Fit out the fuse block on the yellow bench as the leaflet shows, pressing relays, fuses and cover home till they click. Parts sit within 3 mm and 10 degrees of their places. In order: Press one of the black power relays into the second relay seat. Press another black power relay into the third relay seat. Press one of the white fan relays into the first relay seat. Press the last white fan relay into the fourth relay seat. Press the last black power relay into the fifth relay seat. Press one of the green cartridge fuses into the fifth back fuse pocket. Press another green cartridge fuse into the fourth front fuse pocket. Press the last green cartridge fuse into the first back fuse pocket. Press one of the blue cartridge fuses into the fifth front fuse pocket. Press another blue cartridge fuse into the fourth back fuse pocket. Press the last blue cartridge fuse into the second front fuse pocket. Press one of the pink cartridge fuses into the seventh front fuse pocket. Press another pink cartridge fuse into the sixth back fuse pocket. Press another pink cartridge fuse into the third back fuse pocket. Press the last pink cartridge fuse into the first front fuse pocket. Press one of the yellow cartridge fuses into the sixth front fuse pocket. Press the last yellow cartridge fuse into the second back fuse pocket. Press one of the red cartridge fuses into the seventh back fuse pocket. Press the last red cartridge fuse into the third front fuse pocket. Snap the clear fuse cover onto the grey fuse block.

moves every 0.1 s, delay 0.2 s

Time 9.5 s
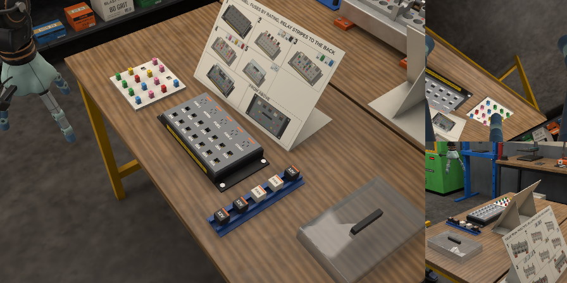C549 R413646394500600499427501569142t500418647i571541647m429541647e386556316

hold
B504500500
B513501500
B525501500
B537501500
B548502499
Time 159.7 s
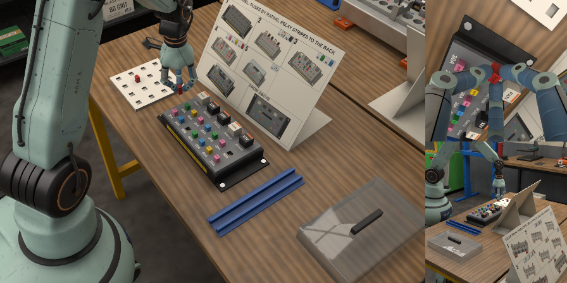C549 R478688461500600501581500558011t500487646i511507646m487507646e447569401

R533498454499501500500
R533500454
R532502454
R532506454
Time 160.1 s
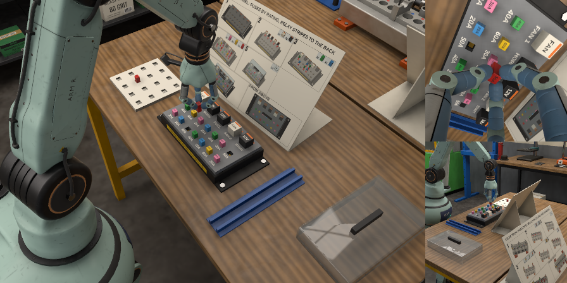C549 R491687441499600501582500558011t500487646i511507646m487507646e449565391

R532508455499501499500
R529512461
R523515468
R515516480
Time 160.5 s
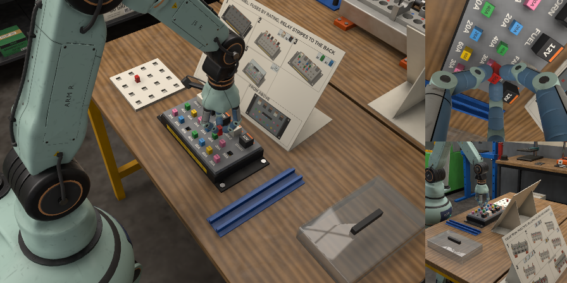C549 R504690421499600501582500557011t500487646i511507646m487507646e453565386

R507513490
R502507497
R500502499
hold
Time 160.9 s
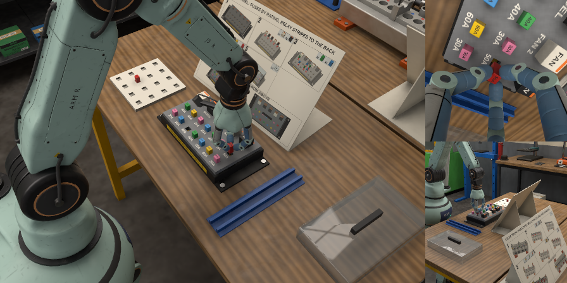C549 R508695416500600500582500557011t500487646i511507646m487507646e458567386

hold
hold
R500502501499496500500i492494496
R500503502498493501500
R500504502498495501500
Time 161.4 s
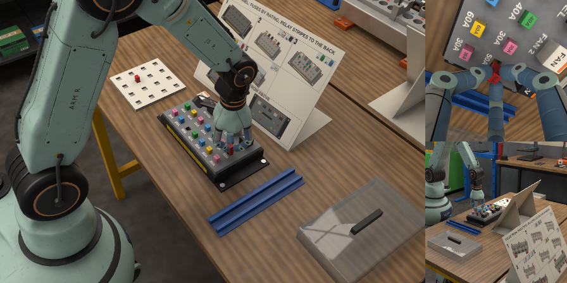C549 R508695415500600500582500558011t500487646i511507646m487507646e458567386

R500505501
R500505500
R500505500
R500505500
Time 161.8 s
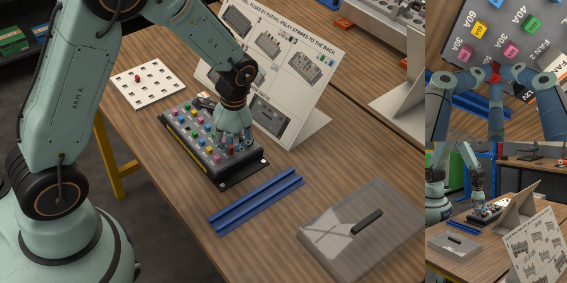C549 R508697416499600498578502563012t500487646i511506647m487507646e459568388

R500504500
R500504500
R500504500
R500503500
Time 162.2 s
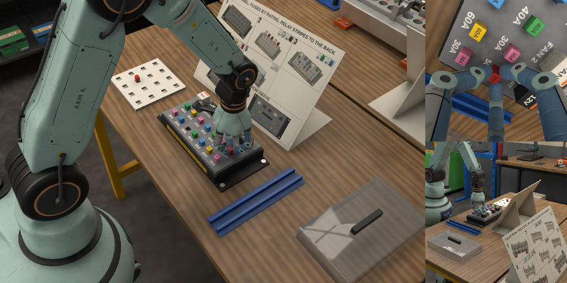C549 R508699416499600498578502562011t500487646i511506647m487507646e461569389

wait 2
R500501500t500504499i496497498m505497498
R500500500t500499500i499500500m501500500
Rt500498500i502501500m498501500
R500500500t500496500i503502500m497502500
R500496500
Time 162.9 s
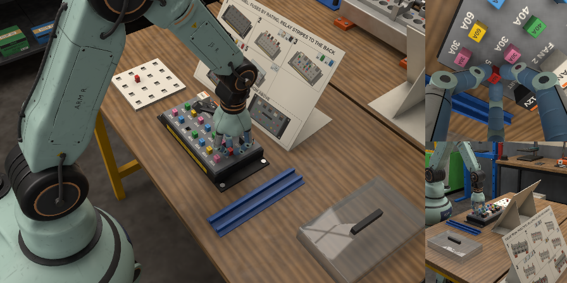C549 R508699416499600498578502562014t500485647i512507647m486508646e461569389

R499490501t500500499i500500499m500500499
R496481504t500497500i504502500m498501500
R492475509
R483473519500501500500m497502501
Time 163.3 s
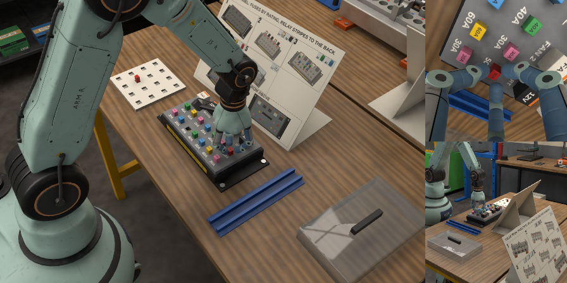C549 R507695417499600498578502563018t500483646i514508646m485509646e458567387

R474474529t500498500i502501500
R468479536501501500500t500499500
R466484539
R464488541501501501500
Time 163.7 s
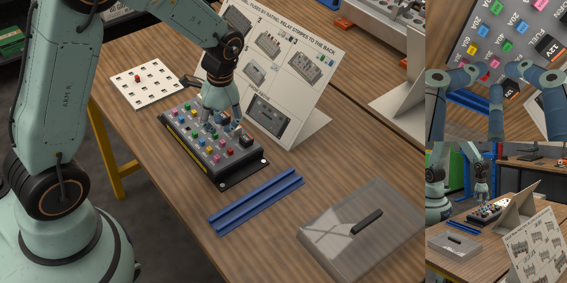C549 R498684428500600498579501562025t500479647i518510646m482510646e449563386

R464492542
R464495542500501501500
R464497542
R463500542501501501500
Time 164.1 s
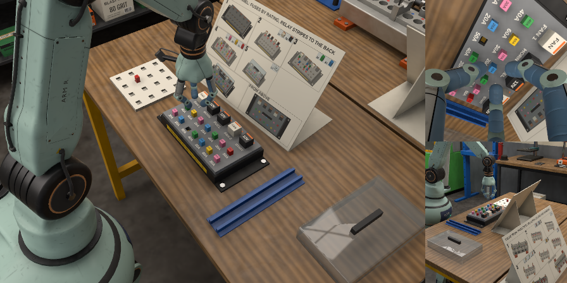C549 R482680447500600498580501560026t500479647i518510646m482510647e444563390

R463502543
R463504542501501501500
R464506542501501501500
R464508542
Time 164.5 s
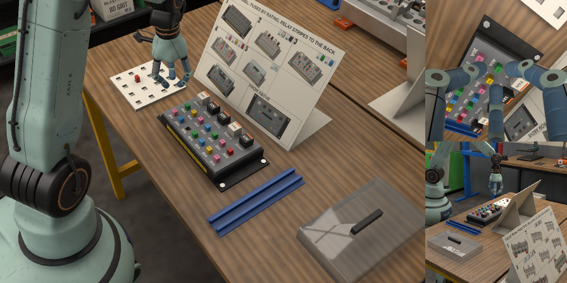C549 R466680465500600498580501559026t500479647i518510646m482510647e442567399

R464511542501501500500
R465515541
R466519540501501501500
R468524537502501501500
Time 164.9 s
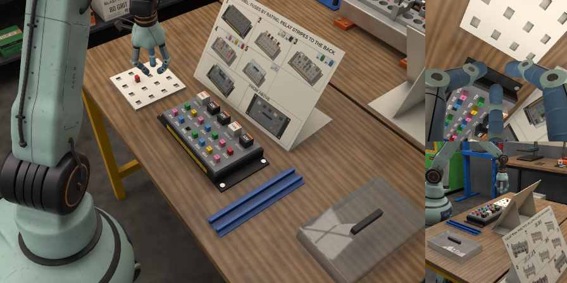C549 R451685483500600498581501558026t500479647i518510646m482510647e438574412

R472528533
R480530523501501500500
R488529514
R495522507
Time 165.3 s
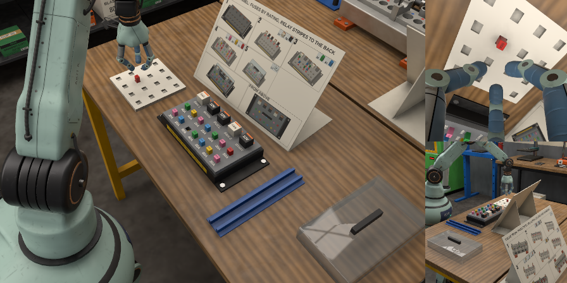C549 R439696497500600499582500557026t500479647i518510646m482510647e434584425

R499513503
R500506500
hold
R500501500
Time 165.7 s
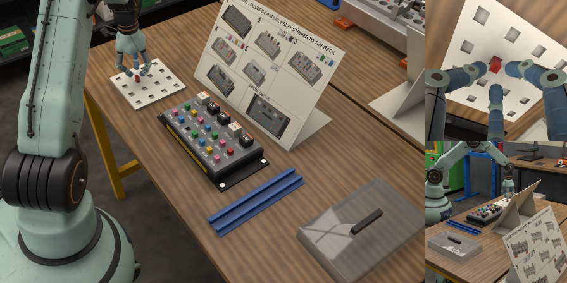C549 R438703499500600500582500557026t500479647i518510646m482510647e434588429

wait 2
R501503500500499500500
R501506500500497500500
R500509500
R500510500t500505500i496498500m504498500
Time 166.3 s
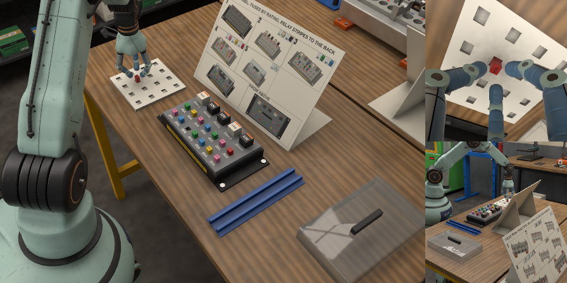C549 R438704499500600500582500558026t500479647i518510646m482510647e434588429

R500508500
R500504501t500505500i496498500m504497500
R500502500t500505500i496498500m504497500
Rt500505500i496498500m504497500
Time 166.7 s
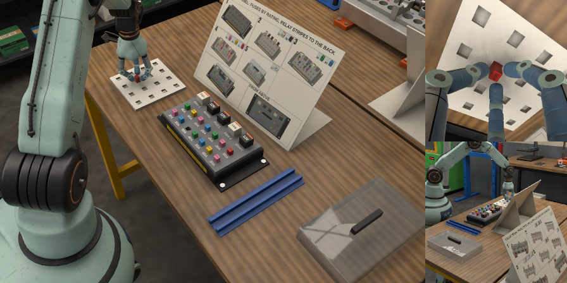C549 R438708499500600500581500559019t500483647i515509647m485509647e434590431

Rt500505500i496497500m505498500
Rt500502499i497498498m504498498
Rt500505496i492495495m508496495
Rt500507495i490494493m510494493
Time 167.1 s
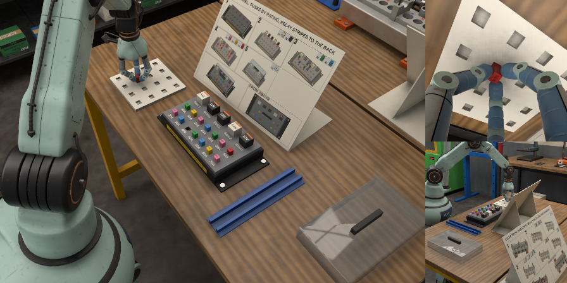C549 R438708499500600500581500559013t500487648i513508648m487507648e434590431

R500499500i490495494
R500493500t500507497i491496495m509495495
R501486499
R506476492
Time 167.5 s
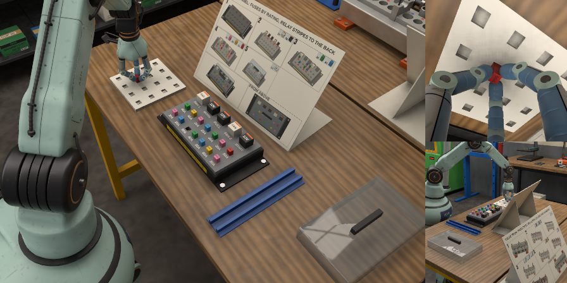C549 R438707499500600500581500559011t500487646i512507646m488507646e434589430

R512468482
R520468471500501500500
R526473463
R530481459
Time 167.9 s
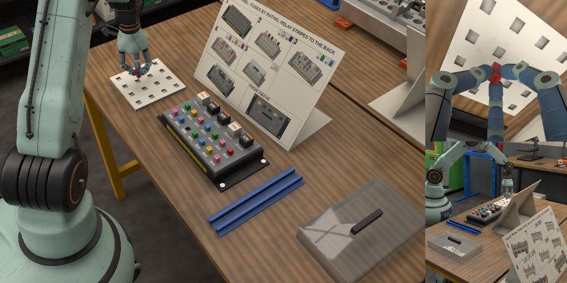C549 R442696494500600500581500559012t500487646i512507646m488507646e436580421

R531486457
R531491456
R532494455499501500500
R533497455
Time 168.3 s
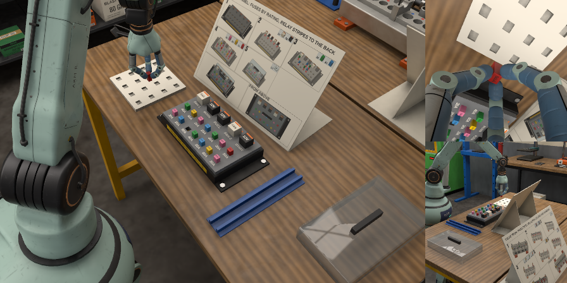C549 R454688476500600501581500558012t500487646i512507646m488507646e440570406

R533500455
R532504455
R531507456499501499500
R529512460
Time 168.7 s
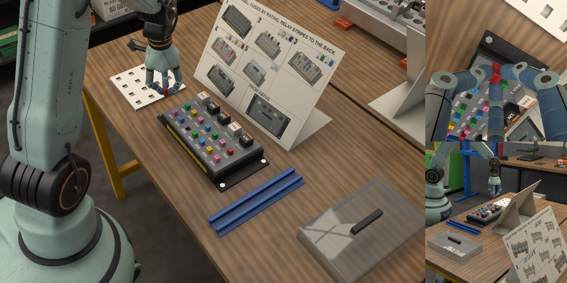C549 R468687455499600501582500558012t500487646i512507646m488507646e443565395

R525516467
R516517479
R507514490
R503508497
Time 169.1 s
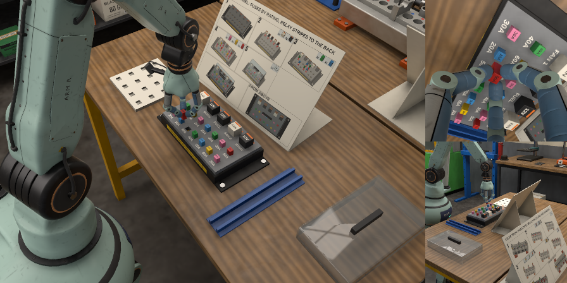C549 R479693439499600500582500557012t500487646i512507646m488507646e447565392

hold
hold
hold
R499501500
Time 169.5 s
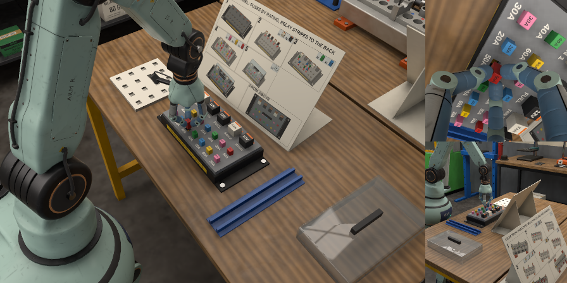C549 R481696438500600500582500557012t500487646i512507646m488507646e448565393

R499502500500499501500
R500503500500498502500
R500504500
R500505500
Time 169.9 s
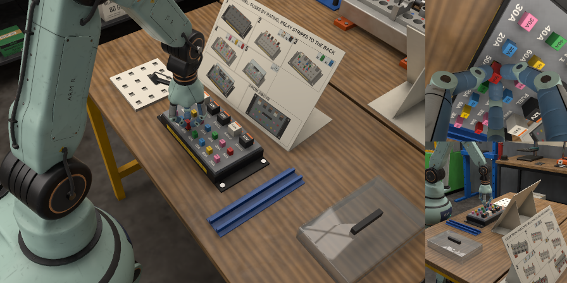C549 R480696438498600500581501558012t500487646i512507646m488507646e448566393

R500505500
R500505500
R500505500
R500505500
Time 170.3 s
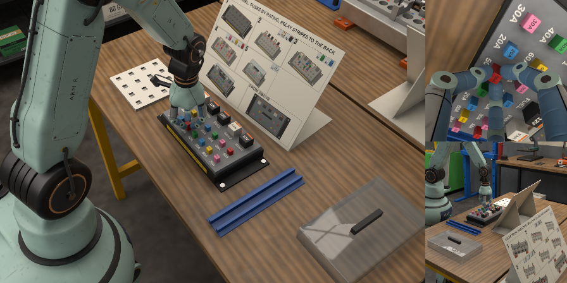C549 R480698438498600500581502558012t500487646i512507646m488507646e449567394

R500504500
R500503500
R500503500
hold
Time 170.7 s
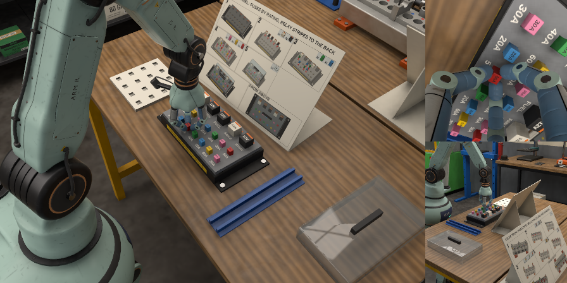C549 R480700438498600500581502558011t500487646i512507646m488506646e450567395

hold
R500501500t500503498i496498498m505498498
R500500500t500499500i499500500m501500500
Rt500498500i502501500m498501500
R500500500t500497500i503502500m497502500
R500497500
R500493500t500499500i501500500m499500500
R502486498500503500500t500491500i507504500m493504500
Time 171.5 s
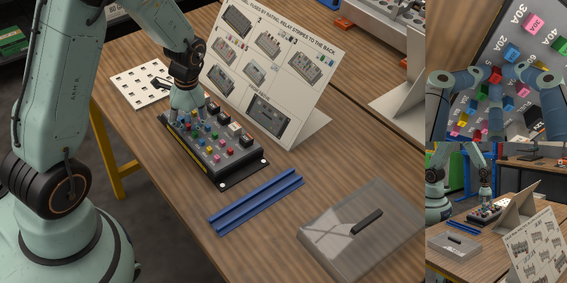C549 R480699438498600500581502558018t500484646i515509646m485508646e450567395

R506481495500507500500
R514479490500512500500m494504500
R523479484499515500500i503502501
R531481478499516500500t500499501
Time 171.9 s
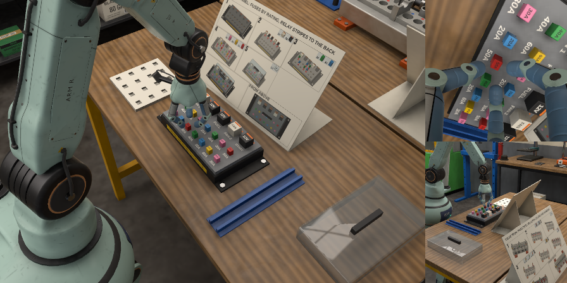C549 R483692435498600500587501550033t500475646i521512646m479512646e447564390

R536484474500516500500
R539488472500516500500t500499500
R540490472499516499500
R540492472499516499500
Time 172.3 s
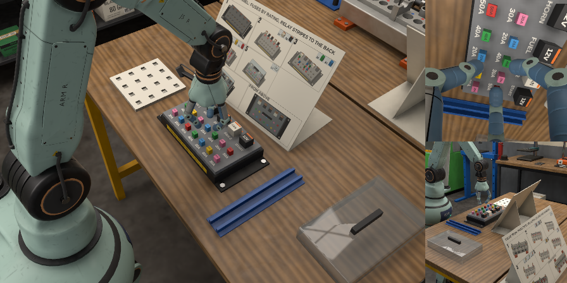C549 R498685424498600501596502527036t500474647i523513647m478513646e449563384

R540494472499516499500
R540495471499516499500
R540496471499516500500
R541498471499516499500
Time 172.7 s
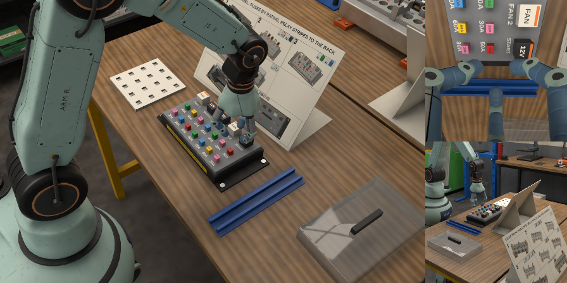C549 R516682412498600501600502503036t500474646i523513647m478513646e455564381

R541499471499516499500
R541499471500516499500
R540500471500516499500
R540501471499516499500
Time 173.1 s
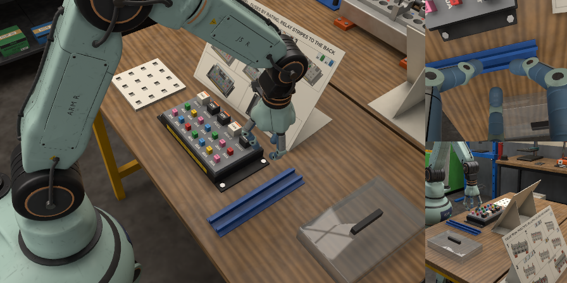C549 R533681399499600501598502479036t500474646i523513647m478513646e464568379

R540502472499516499500
R541503471500516499500
R540504471500515499500
R540505471499516499500
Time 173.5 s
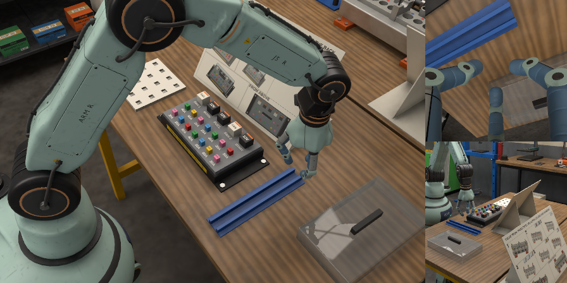C549 R551682386499600501590501455036t500474646i523513647m478513646e476575376

R540506472499516499500
R540509472500516499500
R539511472500516499500
R535513475500516499500
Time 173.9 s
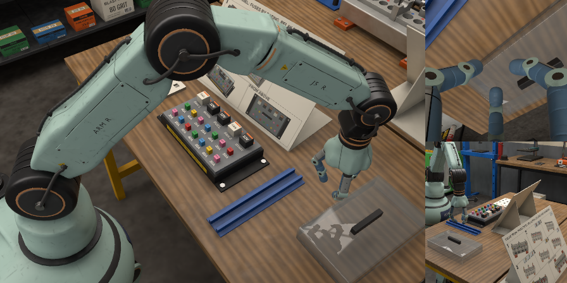C549 R568684373499600500576501435036t500474646i523513647m478513646e489585371

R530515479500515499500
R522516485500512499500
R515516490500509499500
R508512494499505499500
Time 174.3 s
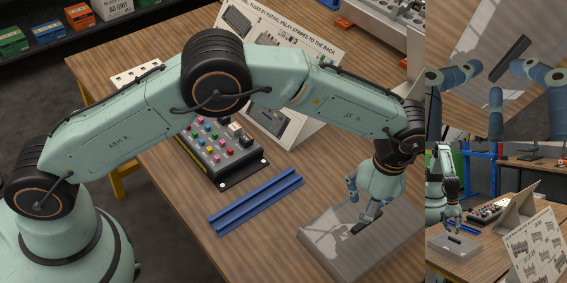C549 R581691364500600501560501420036t500474646i523513647m478513646e499598366

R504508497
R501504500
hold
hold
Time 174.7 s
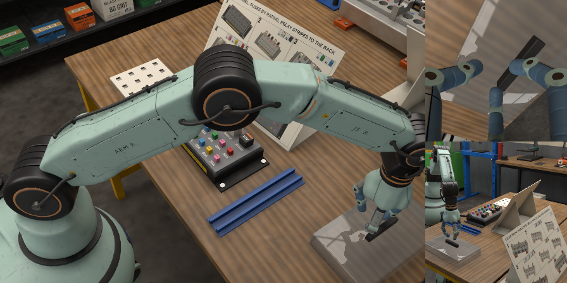C549 R583695362500600500557500418036t500474646i523513647m478513646e501601365

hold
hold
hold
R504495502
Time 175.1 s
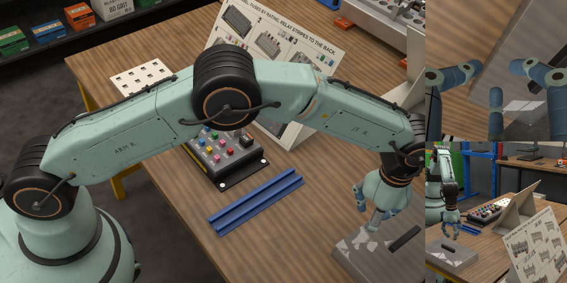C549 R583695362500600500557499418036t500474646i523513647m478513646e501601365

R508491505
R511494508
R512499508501500501500
R508501505
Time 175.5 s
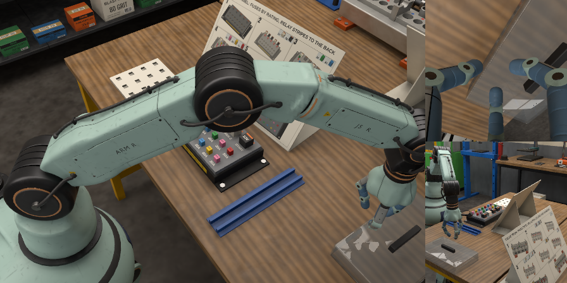C549 R586692364500600500557499418036t500474646i523513647m478513646e502603366

R503501502500500500500
hold
hold
hold
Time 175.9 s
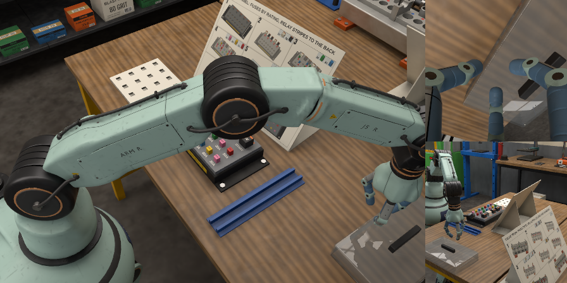C549 R588692365500600500557500417036t500474646i523513647m478513646e504606366

R500500500 B500495500
B499488500
B499480500
R501501498 B499474500
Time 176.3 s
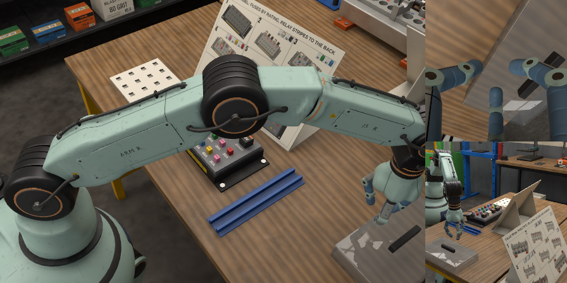C549 R589692364500600500557500418036t500474646i523513647m478513646e506606364

B499471500
B498471500
B498475500
B499482500
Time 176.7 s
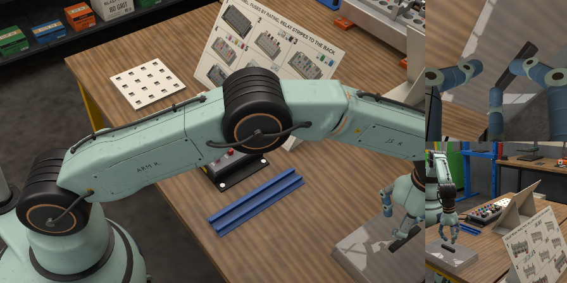C549 R598692355500600500557500418036t500474646i523513647m478513646e514606356

B500491500
hold
hold
hold
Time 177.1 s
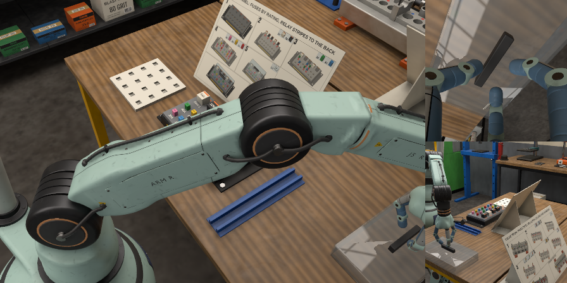C549 R602692351500600500557500418036t500474646i523513647m478513646e517606352

hold
hold
hold
hold
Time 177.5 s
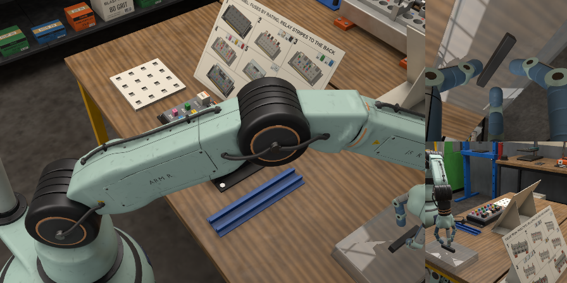C549 R601692351500600500557500418036t500474646i523513647m478513646e517606352

R500505499
R501510497500501500500
R501514498
R501514499t500504500i495497500m504498500
R500511500
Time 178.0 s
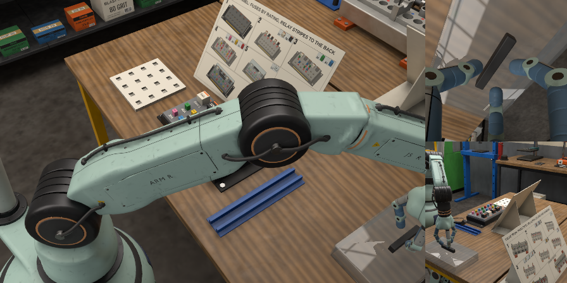C549 R602695351500600500556500417036t500474646i523513647m478513646e518608352

R500507500t500504500
Rt500504500i495497499m504498500
Rt500504500i495497500m504498500
Rt500504500m504498500
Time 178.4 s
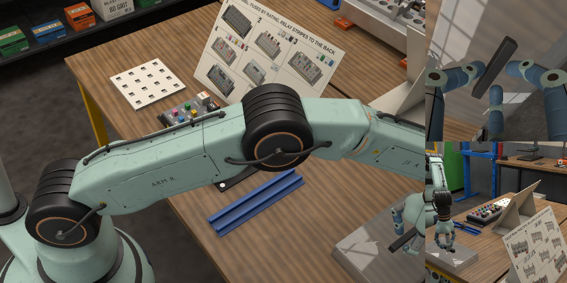C549 R602699351500600500556500417027t500478646i518510647m481511646e519609352

Rt500499500i496498500m504498500
Ri495497500m504498500
Rm504498500
Ri495497499m504497500
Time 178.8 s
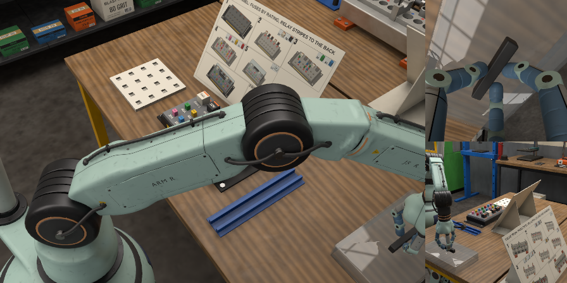C549 R602699351500600500556500417019t500479647i514508647m486508646e519609352

Ri494496499m504497500
Ri494496499m504497500
Ri495496499m500499500
Rt500504499i496497497m503498498
